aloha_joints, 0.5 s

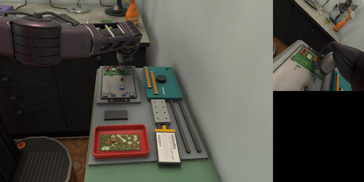R joints 87 22 -101 69 124 -54 -56, 540 16 910, -4 1 -100, -1 100 1, 8, tips 14 24 91, 15 52 92, 6 38 55, -8 34 50, -18 34 45. Torso joints 653. Base. Camera 520 -646 1317, 10 78 -61, 99 -9 5
[1.516, 0.378, -1.761, 1.210, 2.161, -0.949, -0.971, 0.10, 0.014, 0.024, 0.091, 0.015, 0.052, 0.092, 0.006, 0.038, 0.055, -0.008, 0.034, 0.050, -0.018, 0.034, 0.045, 0.653, 0.000, 0.000, 0.000]

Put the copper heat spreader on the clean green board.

[1.505, 0.372, -1.757, 1.192, 2.165, -0.961, -0.989, 0.05, 0.014, 0.025, 0.090, 0.016, 0.048, 0.090, 0.006, 0.037, 0.056, -0.008, 0.034, 0.050, -0.018, 0.034, 0.045, 0.653, 0.000, 0.000, 0.000]
